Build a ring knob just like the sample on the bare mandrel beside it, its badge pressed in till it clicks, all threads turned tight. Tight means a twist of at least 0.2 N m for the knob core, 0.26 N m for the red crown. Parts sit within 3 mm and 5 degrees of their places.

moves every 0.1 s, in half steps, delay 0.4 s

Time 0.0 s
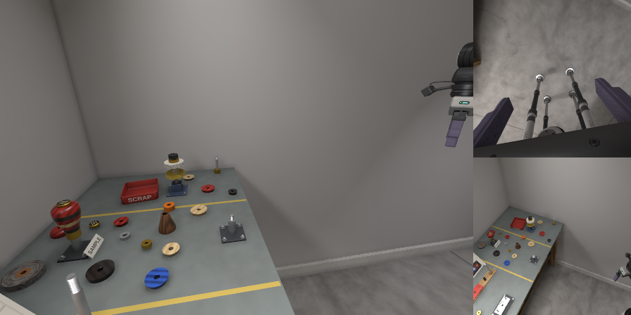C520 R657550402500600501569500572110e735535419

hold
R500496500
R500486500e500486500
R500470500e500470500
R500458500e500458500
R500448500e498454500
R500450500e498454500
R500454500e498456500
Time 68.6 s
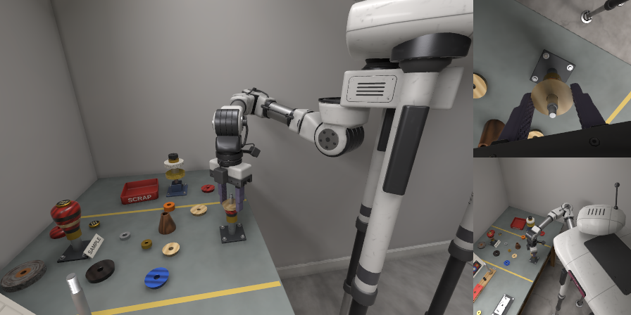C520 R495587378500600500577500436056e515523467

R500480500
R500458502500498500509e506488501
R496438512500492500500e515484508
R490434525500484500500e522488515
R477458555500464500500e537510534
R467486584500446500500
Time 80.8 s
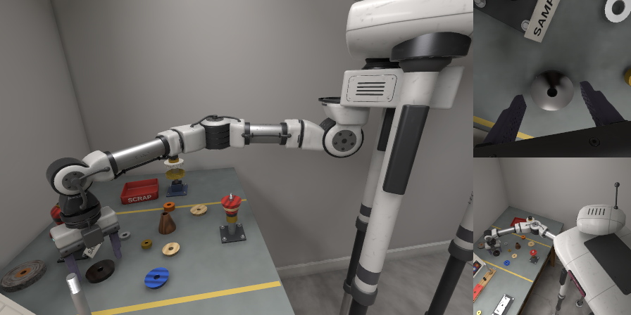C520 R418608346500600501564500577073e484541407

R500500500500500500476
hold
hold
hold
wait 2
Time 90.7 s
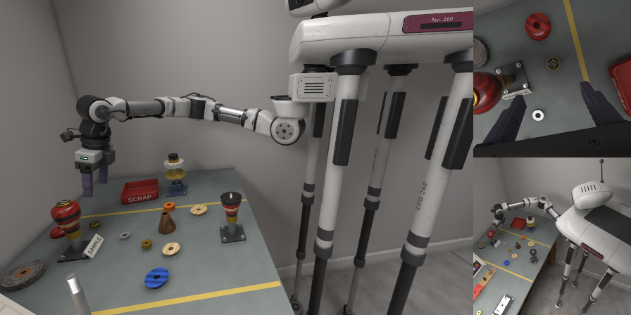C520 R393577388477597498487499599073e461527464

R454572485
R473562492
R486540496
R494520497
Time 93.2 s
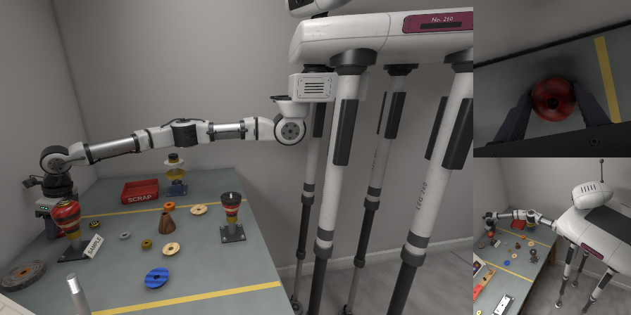C520 R364608383475597498486499599056e455546433

R512456502
R518426503
R526406502
R540400506
R555406510500500500500
R575426513
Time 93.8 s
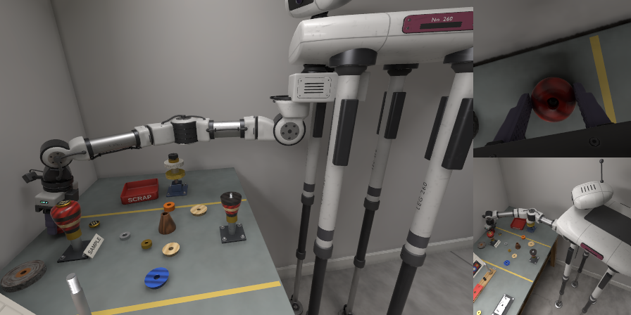C520 R365602383475597498486499599056e455544435

R592446518e520468584
R604468518500502498500e523480585
R611484515500504498500
R612490509500508498500
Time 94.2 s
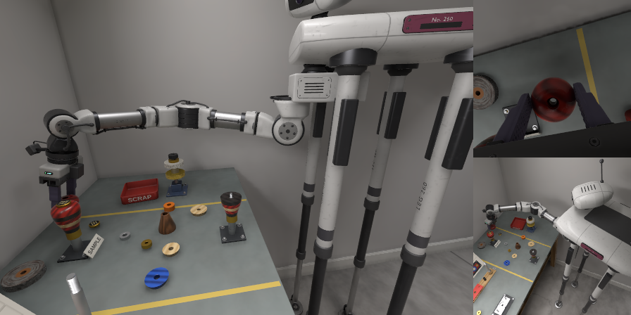C520 R378581385475597497486499599056e457530450

R613490505500512498500
R613490499501518496500
R614490493499520496500
R613490491498522498500
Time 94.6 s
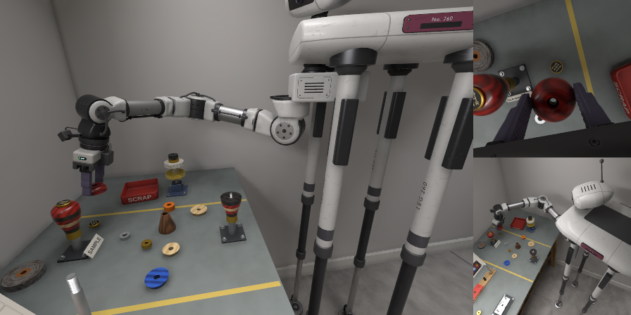C520 R398576388474597498488499599056e461527463

R613490487500526498500
R613490487500526498500e505480497
R614492485500526498500
R612490485500526498500
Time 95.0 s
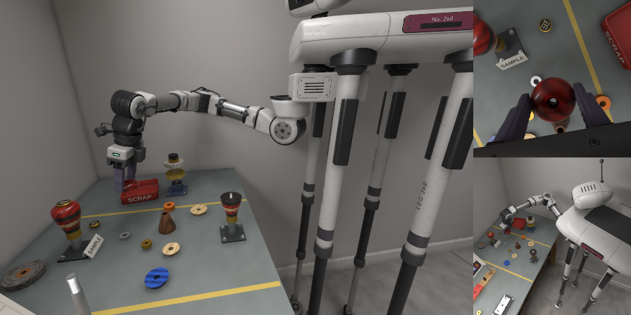C520 R422574387476597500501500600056e466522472

R612490485500526498500
R614490485498526498500
R614490485500526500500
R614488485500526500500
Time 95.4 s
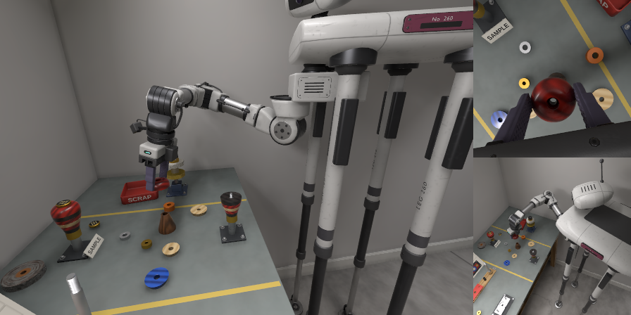C520 R446572385476597505520500598056e467517473

R614490485500526500500e494472448
R607492486500526500500e481500440
R595494486500522500500e481500436
R571504489500516498500e490492448
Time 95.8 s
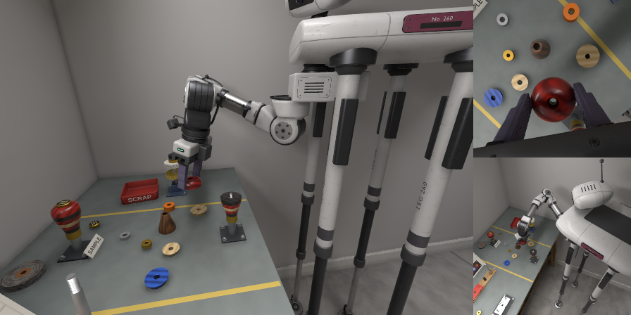C520 R469570382477597509538500593056e468510467

R544510493500510498500e495492469
R519510497
hold
hold
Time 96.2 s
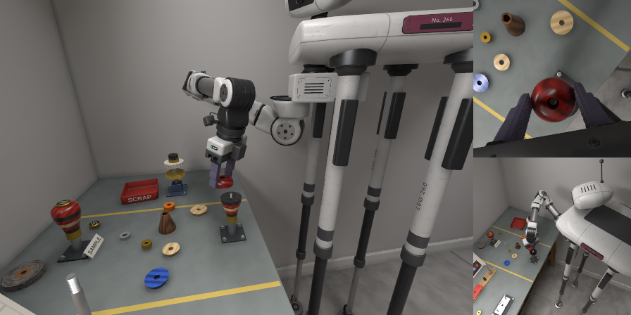C520 R491568379478597513553501585056e465507455

hold
hold
R500514500
R498528502498500500500
R498530502
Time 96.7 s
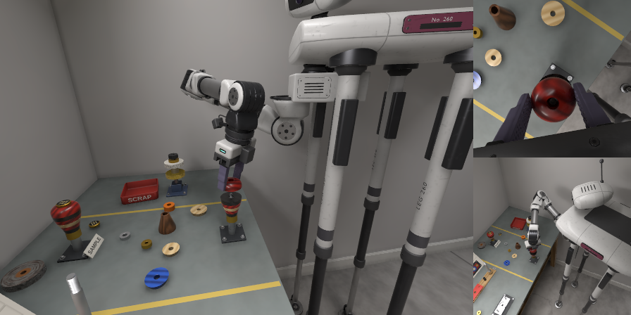C520 R494570379480597513556500583056e464506451

R498522500
R500516500
R500514500
R500510500
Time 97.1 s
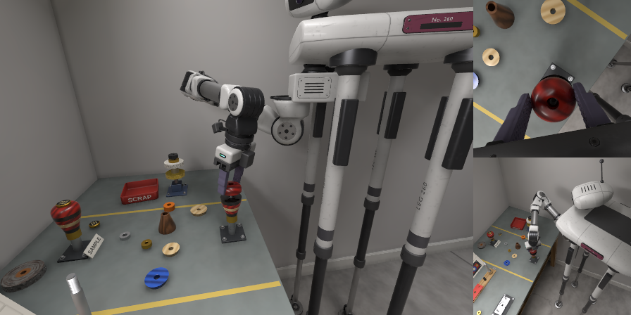C520 R494574379480597513556501583056e464507451

hold
hold
R500504500500514500500
R500504500500532500500e499498492
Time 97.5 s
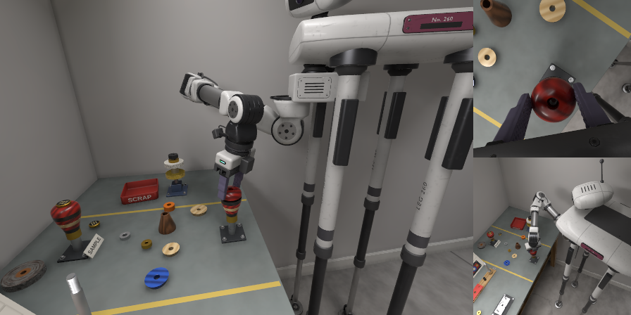C520 R494577379480597513556501583056e463509451

R502504500500546500500e490520486
R502504500500554500500e489520490
R502504500500558500500
R504504501500560500500
R504504501500560500500
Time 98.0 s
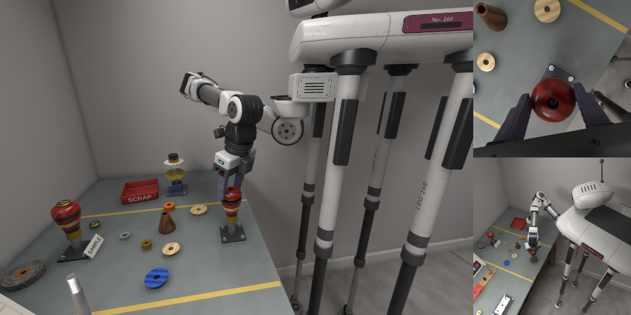C520 R494577379481597515564500577056e463508450

R504502501498560500500e503496505
R504502499498560500500e489528506
R504502499500560500500
R504502499500560500500e498508510
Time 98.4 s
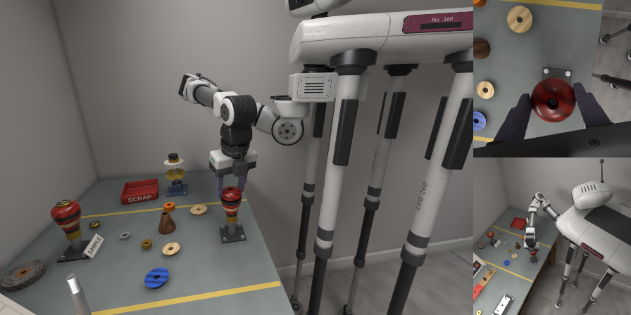C520 R495577379489597522589500545056e462509448

R504502499500560500500
R504502499500560500500e500510516
R505502497500558500500e493526517
R505502497500550500500
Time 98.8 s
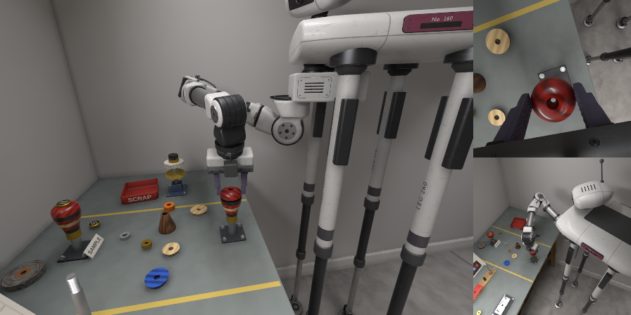C520 R496577380499597524600500503056e462511449

R503502496498540500500
R502502498498522500500
R500502498500508500500
hold
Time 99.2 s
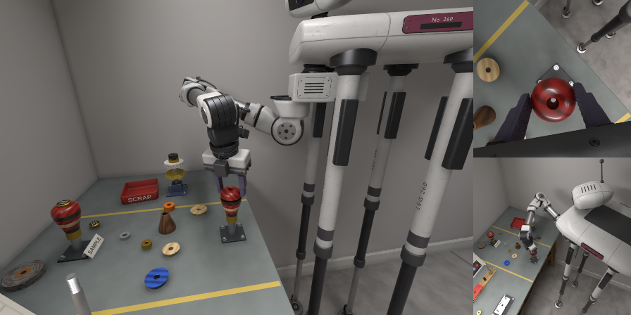C520 R496577380509597522592500461056e462513452

hold
R500500500
hold
hold
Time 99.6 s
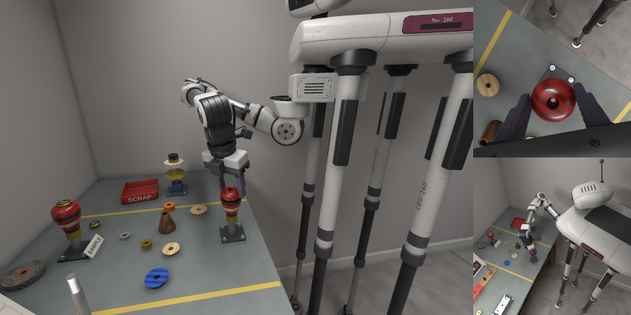C520 R497577379513597520583500445056e462513454

hold
R500500500500500500510
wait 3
R500500498498500502500
R501502496495500503500
R499502496489500506500
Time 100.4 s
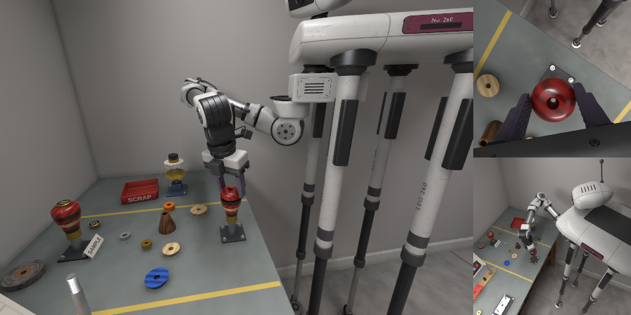C520 R497577379513597520583500444057e462513455

R497502495484500510500
R497500495482500511500
R497500495482502513500
R497500495482502511500
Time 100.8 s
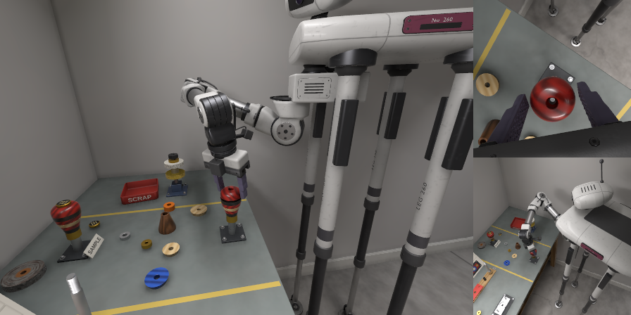C520 R497577379512598518583500444066e463513455

R498500498487500508500
R498500498493500505500
R500500500498500502500
R500500500
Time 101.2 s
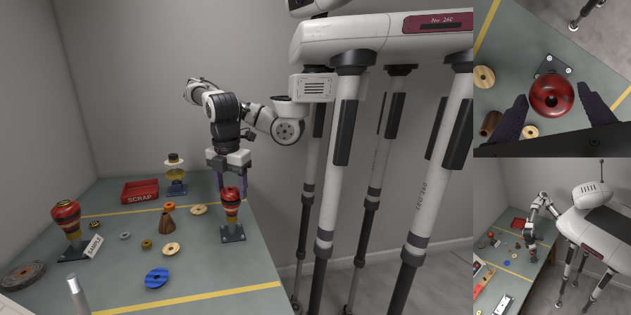C520 R496577378504600506583500444066e464512460

hold
hold
hold
R500500500500494500500
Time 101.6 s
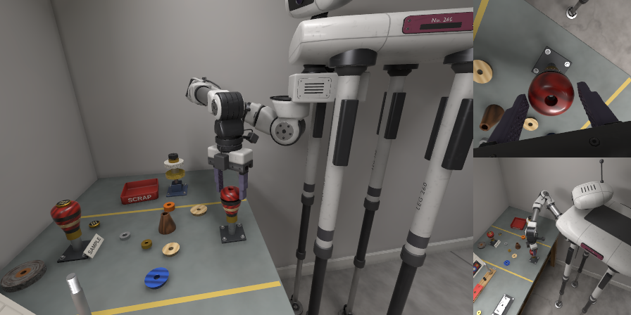C520 R496577378500600499583500444066e465512463

R500500500500468500500
R500500500500438500500
R500502500500414500500
R500502500500398500500
R500500500500392500500
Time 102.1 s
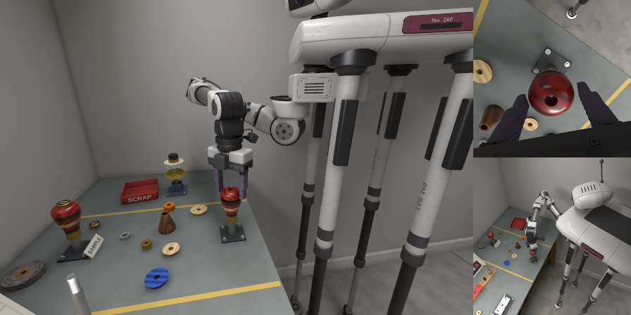C520 R496577378500600499584500446066e465513463

R498500500500390500500
R500500502500390500500
R500500500500390500500
R500500500500390500500
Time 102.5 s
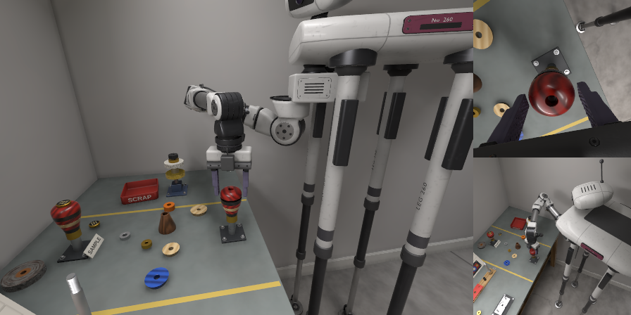C520 R496577378500600500599500511066e462522462

R500502500500392500500e496514499
R500502502500392500500e500504500
R500500502500390500500e502496502
R500500500498390500500e502498502
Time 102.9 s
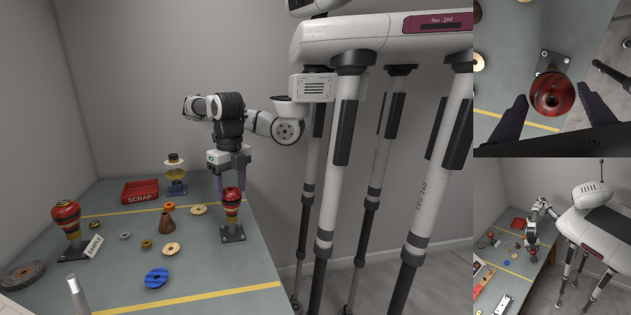C520 R496577378500600500568500573066e460529461

R498500500500392500500
R500500500500404500500e500498500
R500500500500422500500e503486505
R500500500500454502500
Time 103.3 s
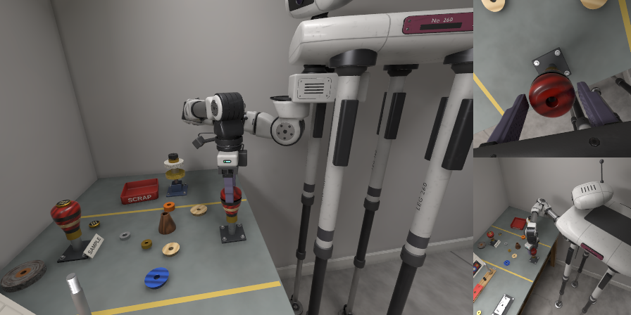C520 R496577378500600500494500600066e459532460

hold
R500500500500498500500
R500500500500500500480
hold
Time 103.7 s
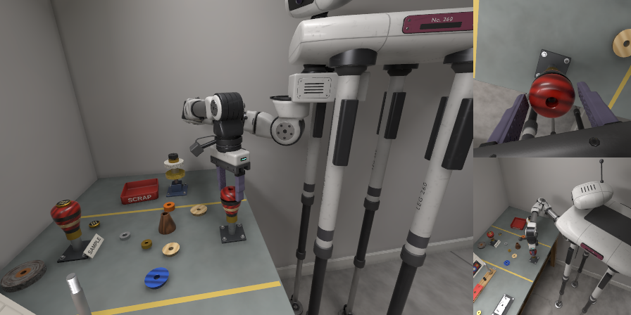C520 R496577378500600500431500573066e460531461

hold
hold
R500500500500506500500
R500500500500530500500
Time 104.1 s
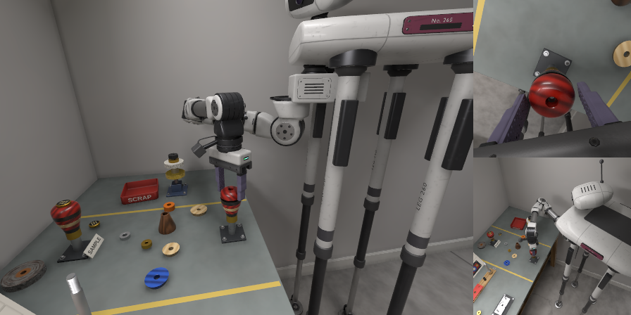C520 R496577378499600499426500567066e460531461

R500500500500560498500
R500500500500584498500
R500500500500598500500
R500500500500604500500
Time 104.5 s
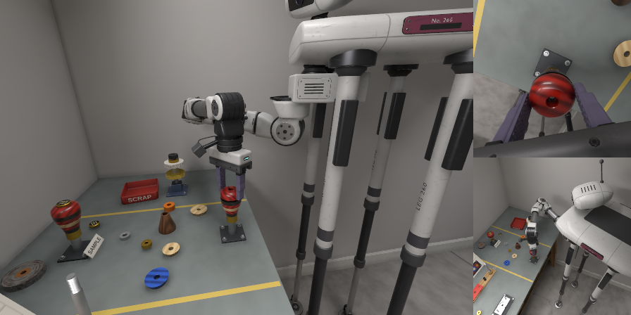C520 R496577378499600499427500568057e460531460

R500500500500604500500
R500500500500604500500
R500500498500604500500
R500500498500606500500e514462502
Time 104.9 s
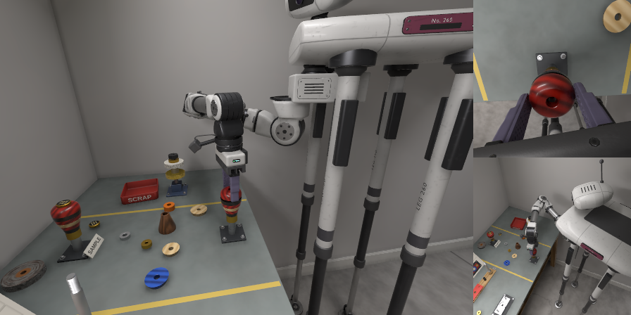C520 R496578378500600500475500597057e461524462

R500500498500606500500e502492500
R500500498500606500500e498502500
R500500498500604500500e496508499
R500500498500604500500e498502500
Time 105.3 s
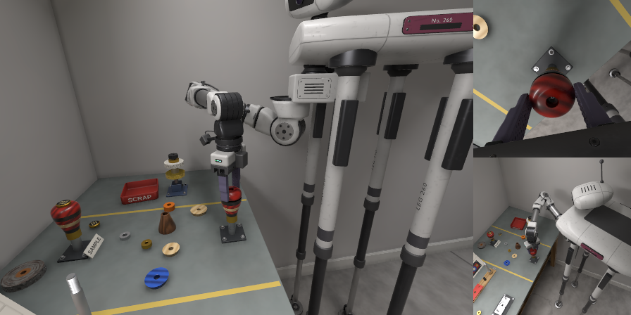C520 R496578378500600500549500587057e465515463

R500500498500606500500e496508499
R500500498498606500500
R498500498498604500500e500504500
R498500498500604500500e498502500
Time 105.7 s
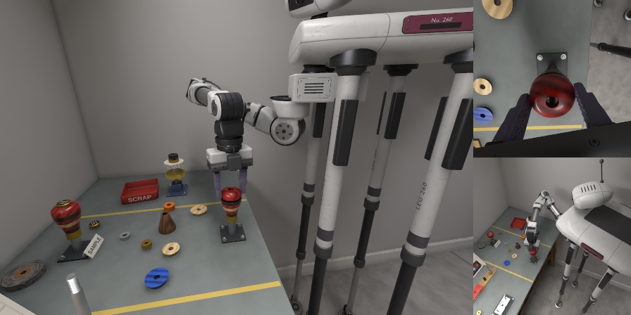C520 R496578378500600500596500527057e465513464

R498500498500606500500e494512497
R498500498500606500500e500500500
R498500498500606500500e500500502
R498500498500606500500e500498502
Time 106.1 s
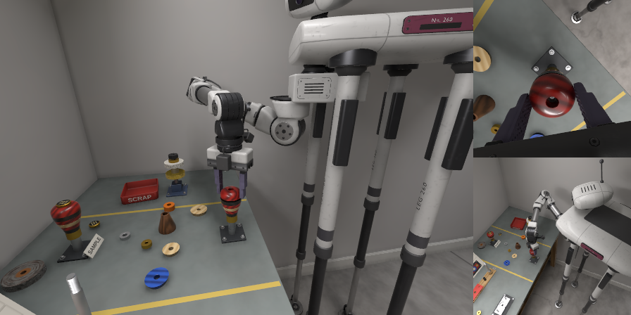C520 R496578378499600500588500452057e465513464

R498500498500604500500e496506501
R498500500500604500500e500502502
R498500500500604500500
R498500500500594500500e514468502
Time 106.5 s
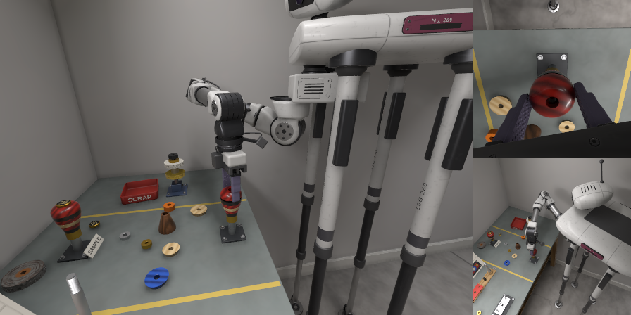C520 R496578378500600500520500402057e465513463

R498500500500576500500
R498500500500544500500
hold
hold
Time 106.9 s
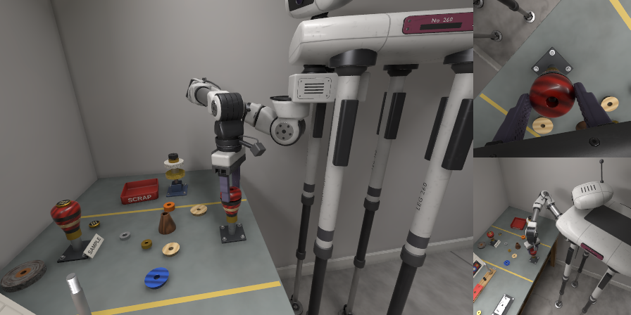C520 R496578378500600500454500411057e466512464

hold
R498500500500500500510
R498500500500500500508
hold
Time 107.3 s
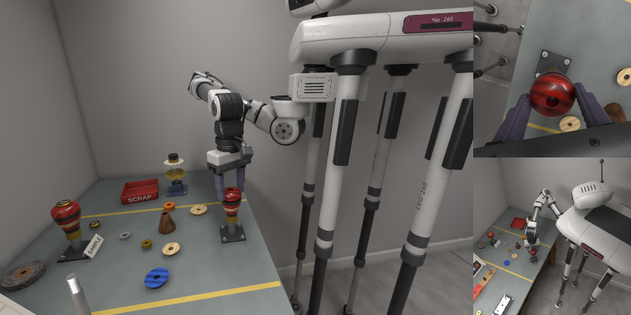C520 R496578378500600499426500433057e468507464

hold
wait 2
R502500500500484500500
R500500500500454502500
R500500500500426502500e484536496
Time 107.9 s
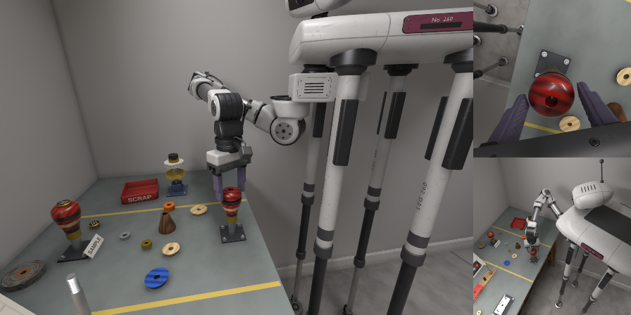C520 R495578378500600499426500433065e468507464

R500500500500408500500
R500500500500400500500
R500500500500396500500
R500502500500396500500e483548491
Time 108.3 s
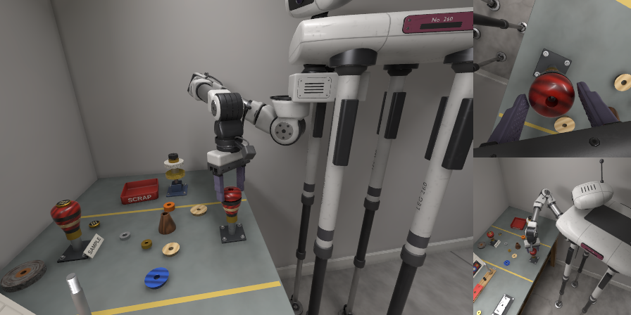C520 R496578378500600499437499423065e467509464

R498502500500396502500
R500500500500396502500
R500500500500396500500
R500500500500396500500e489544490
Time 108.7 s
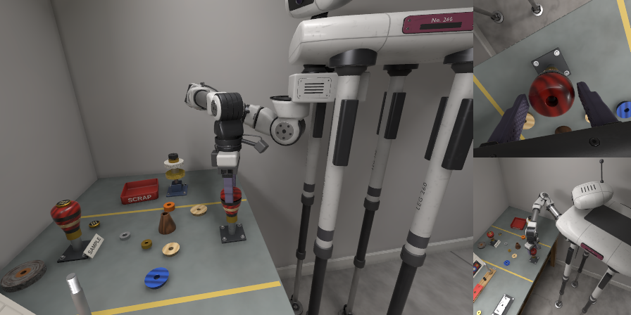C520 R496578378500600499503499400065e463518463

R500500502500396500500
R500500500500396500500e496514497
R500500500500396500500e500498500
R500500500500396502500
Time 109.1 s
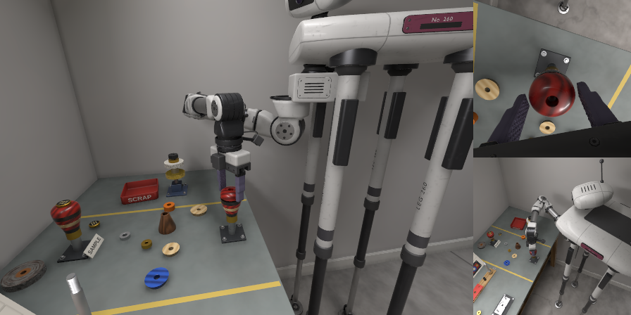C520 R496578378500600499572500430065e460527462

R500500500500394500500e500498502
R500500500500394500500e502494500
R500500500500396500500e500500502
R500500500500396500500e500498502
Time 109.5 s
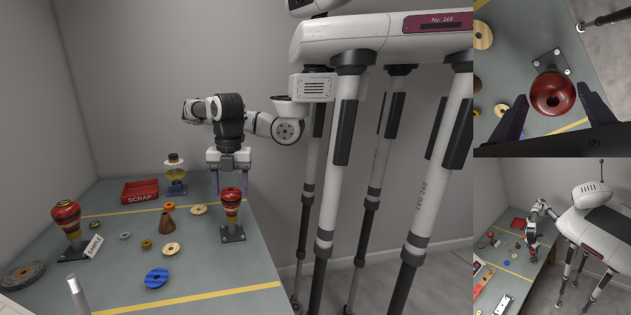C520 R496578378500600500600500500065e459532460

R500500500500396500500
R500500500500396500500e500498502
R500500500500396500500e501492504
R500500500500396500500
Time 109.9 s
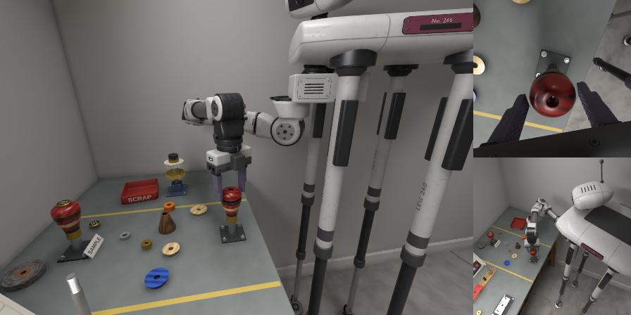C520 R496578378500600500572500570065e459532460

R500500500500396500500e500498502
R498500500500402500500e501490506
R500500500500414500500
R500500500500440500500
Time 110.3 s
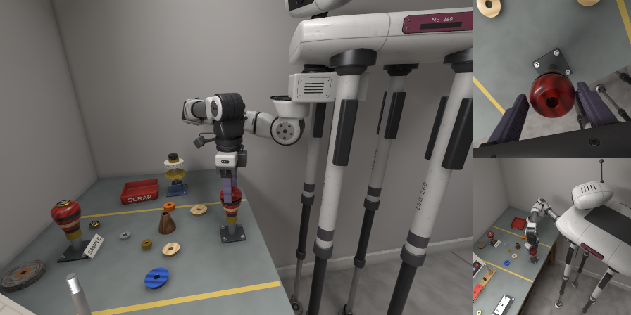C520 R496578378500600500503500600065e459532460

R500500500500472500500
hold
hold
R500500500500500500481
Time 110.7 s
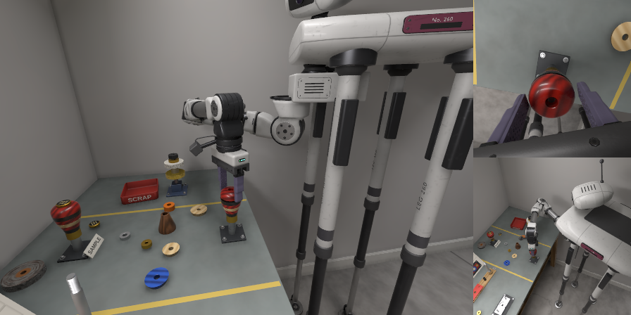C520 R496578378500600500437500578065e459533460

hold
hold
hold
hold
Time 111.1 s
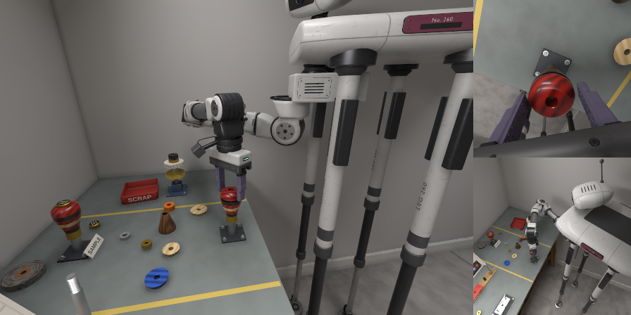C520 R496578378500600500428500569065e459534460

hold
R500500500500516500500
R500500500500546500500
R500500500500574500500
R500500500500592500500
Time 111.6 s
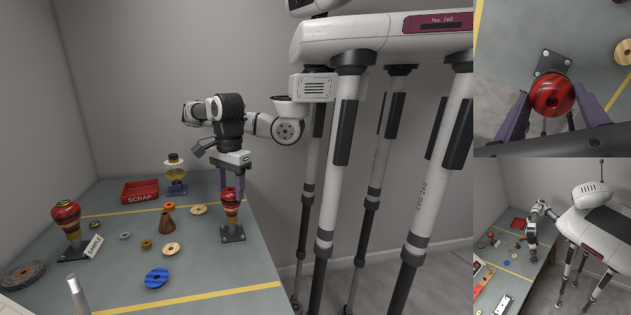C520 R496578378500600500428500569057e459534460

R500500500500602500500
R500500500500604500500
R500500500500604500500
R500500500500606500500
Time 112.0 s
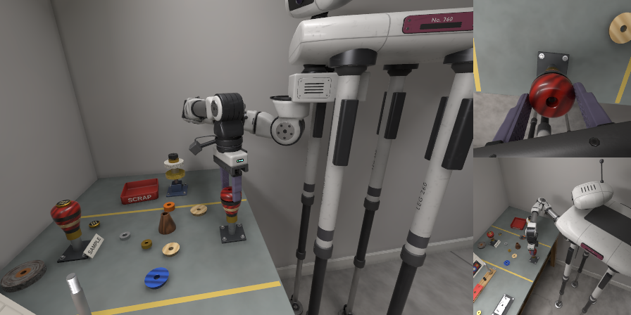C520 R496578378500600500459500591057e460531461

R500500498500606500500e511464506
R500500498500604500500
R500500498500604500500
R500500498500606500500e504488501
